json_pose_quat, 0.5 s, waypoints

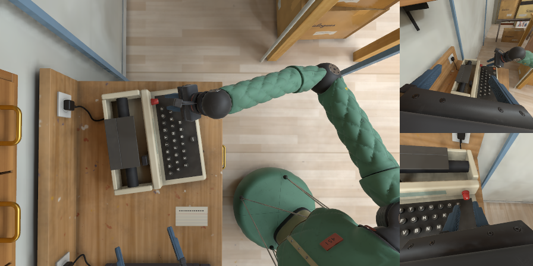R 860 9 125, 60 44 -67, 76 -57 30, 30. L 619 279 428, 86 -32 -41, -46 -83 -32, 110. Camera 707 24 1031, 0 -1 -100, -70 -71 1
{"right": {"position": [0.860, 0.009, 0.125], "rotation": [0.042, -0.791, -0.459, -0.401], "gripper": 0.030}, "left": {"position": [0.619, 0.279, 0.428], "rotation": [0.002, -0.787, 0.293, -0.543], "gripper": 0.110}}

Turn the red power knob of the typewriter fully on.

{"right": {"position": [0.898, 0.033, 0.081], "rotation": [0.062, -0.773, -0.459, -0.433]}, "left": {"position": [0.620, 0.279, 0.428], "rotation": [0.002, -0.786, 0.294, -0.543]}}
